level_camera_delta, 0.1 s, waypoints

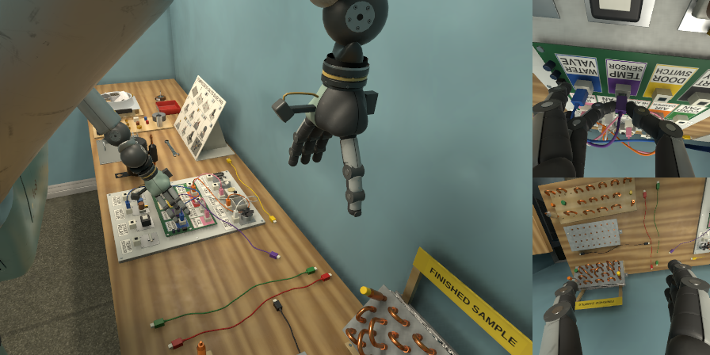R 109 286 467, 0 100 0, -38 0 93, 126, tips 0 -75 145, 23 74 147, 0 74 147, -23 74 147. L -280 746 1006, 45 88 16, -42 5 90, 8, tips 0 13 142, 23 -77 146, 0 -12 144, -23 -78 145. Base. Camera 807, 3 53 85, 100 -5 0

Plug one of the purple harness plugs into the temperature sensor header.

R500500501 L498511500498500499492t500462472i500500500m500552450r500501501 B500500500
